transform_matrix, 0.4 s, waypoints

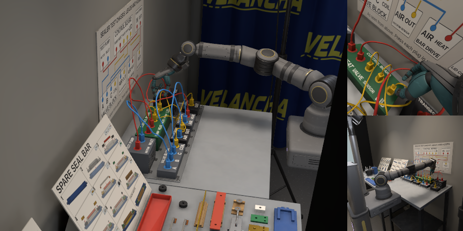R 696 -44 129, -5 25 -97, 98 18 0, 15, tips 13 20 105, 13 59 105, 6 37 62. Base. Camera 313 1800 969, 16 -88 -44, -98 -19 3
matrix: -0.172 0.984 -0.048 0.696 0.951 0.179 0.253 -0.044 0.257 -0.002 -0.966 0.129; gripper: 0.015; thumb: 0.013 0.020 0.105; index: 0.013 0.059 0.105; middle: 0.006 0.037 0.062
base: 0.000 0.000 0.000

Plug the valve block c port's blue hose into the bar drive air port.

matrix: -0.172 0.984 -0.047 0.695 0.951 0.178 0.251 -0.033 0.255 -0.002 -0.967 0.088
